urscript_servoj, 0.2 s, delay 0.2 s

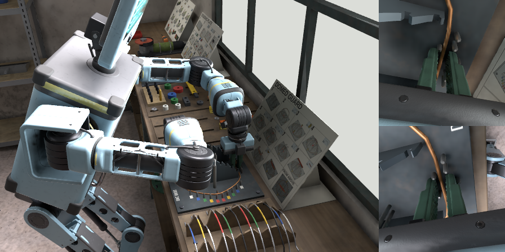R joints 111 8 -104 117 77 -80 3, 317 21 14, 1 0 -100, -95 -31 -1, 13. L joints 108 23 -96 89 83 -81 -5, 520 88 15, -1 0 -100, 95 31 -1, 13. Torso joints 403. Base. Camera 464 -1029 868, -8 85 -52, 100 8 -4
servoj([1.9294, 0.1438, -1.8114, 2.0459, 1.3441, -1.3992, 0.0540]) # right
rq_move(225) # right
servoj([1.8892, 0.4040, -1.6686, 1.5572, 1.4438, -1.4160, -0.0915]) # left
rq_move(225) # left
set_torso([0.403])
set_base([0.000, 0.000, 0.0000])

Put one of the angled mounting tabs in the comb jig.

servoj([1.9975, 0.1784, -1.7275, 2.0949, 1.4422, -1.4541, 0.0459]) # right
servoj([1.9409, 0.4649, -1.6285, 1.6305, 1.4869, -1.4773, -0.0888]) # left
set_base([0.000, 0.000, -0.0001])
